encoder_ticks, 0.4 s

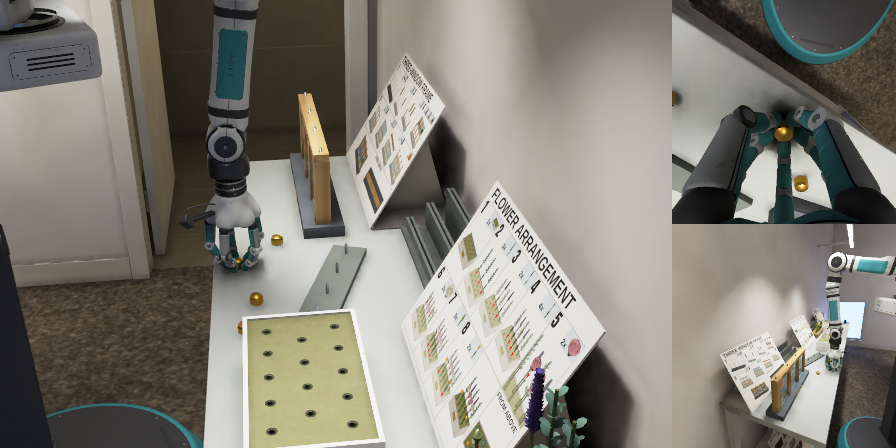R joints 24 70 118 -2 -9 -70, 359 -130 16, 0 0 -100, 68 74 0, 23, tips 0 -20 147, 18 -6 147, 11 15 147, -12 17 146, -18 -6 147. Torso joints 882. Base. Camera -77 -1439 784, 40 80 -45, 89 -46 -2
2318,2845,3394,2031,1951,1255,23,0,-20,147,18,-6,147,11,15,147,-12,17,146,-18,-6,147,882,0,0,2048

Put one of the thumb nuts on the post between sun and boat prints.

2319,2846,3393,2032,1951,1251,6,0,-12,144,7,-3,142,4,6,142,-7,9,142,-7,-2,142,882,0,0,2048
